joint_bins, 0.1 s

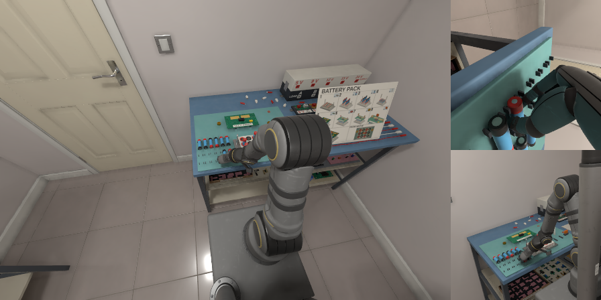R joints 2 15 1 140 -70 -32 -32, 440 71 22, 67 -13 -73, 0 98 -18, 9, tips 12 21 105, 13 49 106, 5 36 62. Torso joints 487. Base. Camera 13 146 651, 60 -11 -79, -18 -98 0

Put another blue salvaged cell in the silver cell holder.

129 123 128 128 118 129 141 0 128 131 127 128 125 127 128 128 126 128 128 128 128
